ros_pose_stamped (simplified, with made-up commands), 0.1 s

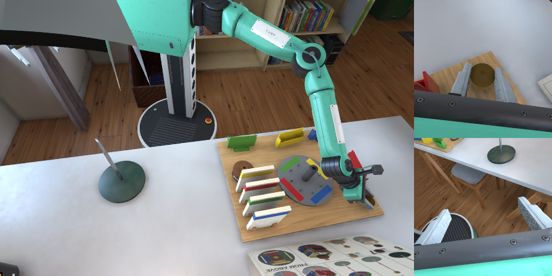R 383 -365 258, 34 79 -51, 91 -41 -4, 110. L 549 935 36, 13 81 -58, 98 -17 -2, 37. Base. Camera 981 427 790, -58 -12 -80, -25 97 3
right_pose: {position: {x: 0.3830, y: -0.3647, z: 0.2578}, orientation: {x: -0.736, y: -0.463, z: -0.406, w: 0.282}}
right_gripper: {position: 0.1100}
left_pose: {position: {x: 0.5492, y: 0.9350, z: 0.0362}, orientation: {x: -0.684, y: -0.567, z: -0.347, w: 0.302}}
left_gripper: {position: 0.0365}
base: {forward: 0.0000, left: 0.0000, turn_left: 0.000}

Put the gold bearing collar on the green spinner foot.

right_pose: {position: {x: 0.3826, y: -0.3649, z: 0.2578}, orientation: {x: -0.735, y: -0.463, z: -0.407, w: 0.282}}
left_pose: {position: {x: 0.5544, y: 0.9088, z: 0.0672}, orientation: {x: -0.708, y: -0.537, z: -0.359, w: 0.286}}
left_gripper: {position: 0.0000}
base: {forward: 0.0000, left: 0.0002, turn_left: 0.000}
